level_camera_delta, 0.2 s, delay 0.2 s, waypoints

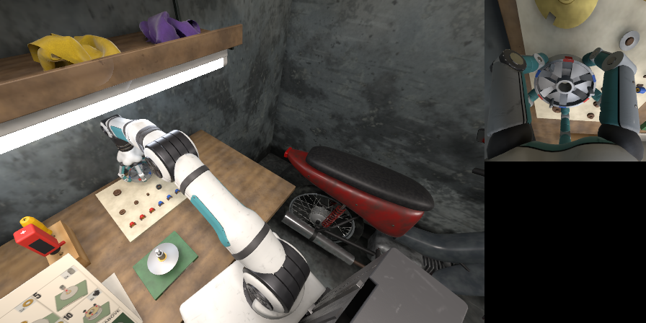R -466 669 589, -1 100 0, 1 0 -100, 93, tips 0 -55 146, 52 -16 146, 32 44 146, -32 44 146, -53 -17 146. Base. Camera 730, 0 71 70, 100 0 0

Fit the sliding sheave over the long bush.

R541498425500500500485t500524494i468510490m479472490r520472490l533510490 B500500500
